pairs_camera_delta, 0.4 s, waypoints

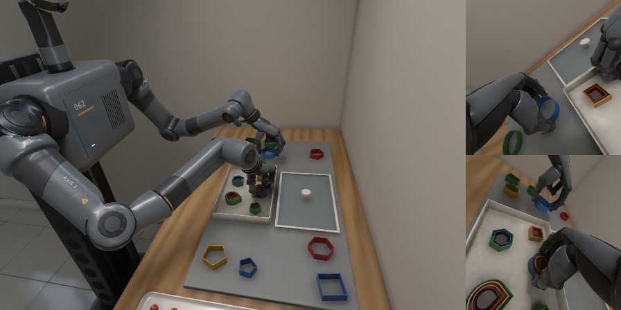R 92 109 883, 8 85 52, 66 -44 61, 52, tips 16 11 123, 26 79 125, 6 79 125, -14 43 56. L 140 -16 1015, 9 85 53, -98 -2 20, 48, tips 16 -12 123, 26 -78 124, 6 -77 124, -13 -40 60. Base. Camera 606, -9 -85 -53

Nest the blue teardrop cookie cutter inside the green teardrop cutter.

R: position x=-5 y=-22 z=-24 rotation rx=-0.4 ry=-0.6 rz=-0.1 grip=+5 thumb thumb_x=+1 thumb_y=-1 thumb_z=+0 index index_x=+0 index_y=+4 index_z=+0 middle middle_x=+0 middle_y=+4 middle_z=+0 ring ring_x=+0 ring_y=-2 ring_z=+9 | L: position x=-20 y=+14 z=-26 rotation rx=+1.5 ry=+13.5 rz=+8.3 grip=-15 thumb thumb_x=+1 thumb_y=-13 thumb_z=-1 index index_x=-1 index_y=+6 index_z=-1 middle middle_x=+0 middle_y=+6 middle_z=-1 ring ring_x=+0 ring_y=-2 ring_z=-4 | base forward=+0 left=+0 turn_left=+0.0
